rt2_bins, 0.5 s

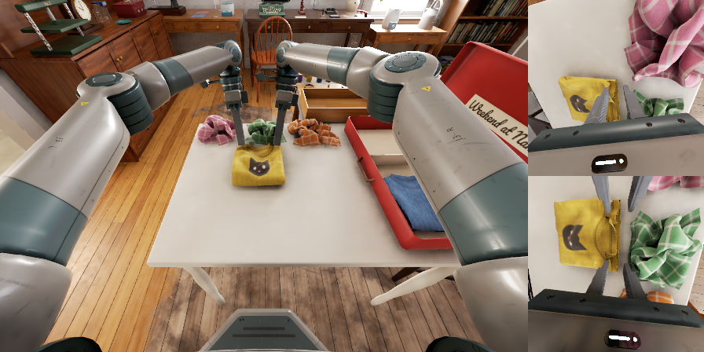R 702 -48 37, -34 12 -93, 93 -9 -35, 35. L 702 81 37, -34 -11 -93, 93 10 -35, 35. Base. Head 0 48. Camera 135 0 480, 67 0 -75, 0 -100 0

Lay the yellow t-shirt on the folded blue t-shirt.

0 118 128 140 131 118 141 166 119 128 140 123 119 115 166 128 128 128 128 128
